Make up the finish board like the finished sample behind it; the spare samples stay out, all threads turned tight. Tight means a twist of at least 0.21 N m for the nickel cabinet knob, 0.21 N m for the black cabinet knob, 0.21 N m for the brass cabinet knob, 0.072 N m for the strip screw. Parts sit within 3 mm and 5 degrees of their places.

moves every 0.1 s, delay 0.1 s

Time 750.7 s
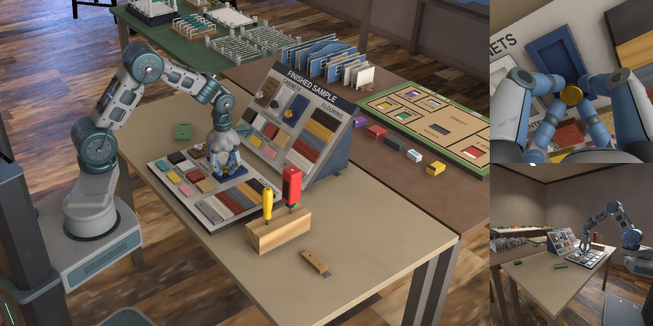C535 R483767627500600500451500413029t500475657i525500657m500524657r476500658e432659601

R500500500500442500500
R500500499500442500500
R500500500500442500500i501500500m500501500r498500500
R500500500500443500500t500499500m500502500
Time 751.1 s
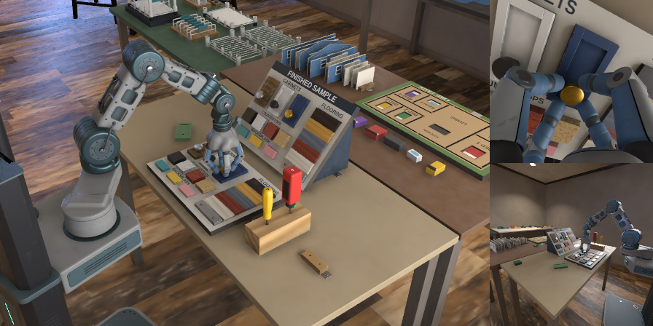C535 R483767627500600500534500406031t500474657i525500657m500524657r475500658e432658601

R500500500500443500500
R500500500500442500500e501500500
R500500500500442500500
R500500500500443500500m500501500
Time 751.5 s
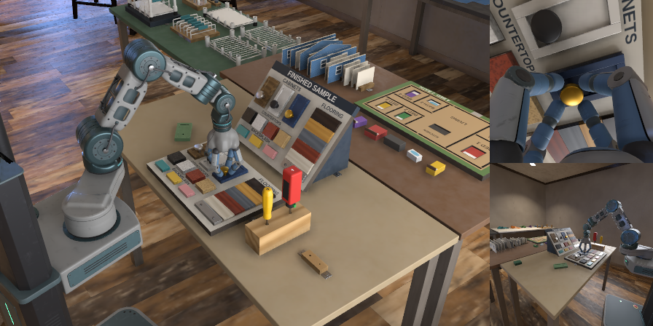C535 R483767627500600501593500463034t500474657i526500657m500526657r474500658e433657601

R500500499499443500500
R500500500499442500500
R500500500500442500500
R500500500500443500500i501500500
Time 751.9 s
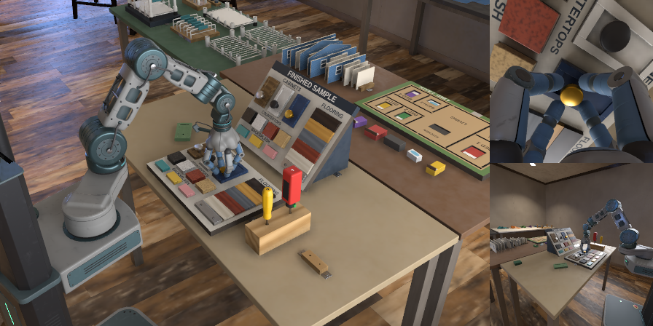C535 R483767627500600500589500546034t500474657i526500657m500527657r474500658e435656601

R500500500500443500500
R500500500500442500500e501500500
R501500500500442500500
R500500500500443500500
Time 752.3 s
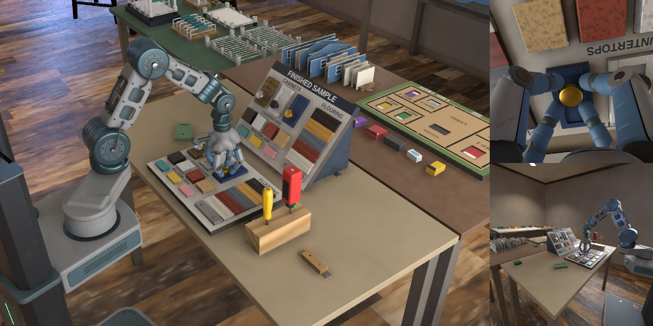C535 R483767627500600500524500597034t500474657i527500658m500527657r474500658e436655600

R500500500500443500500
R500500500500442500500
R500499500500442500500
R500500500500446500500
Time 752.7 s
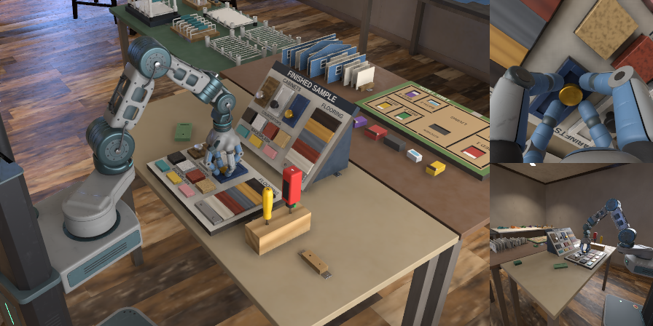C535 R483767627500600500443500582034t500474657i527500658m500527657r474500658e437654599

R500500500500466500500
hold
hold
hold
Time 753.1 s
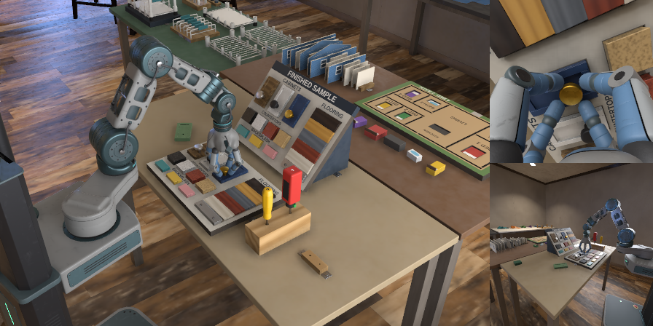C535 R483767627500600500415500553034t500474657i527500658m500527657r474500658e438653599

hold
hold
R500501500
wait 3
R500500500500501500500t500504500i495500500m500496500r506500500
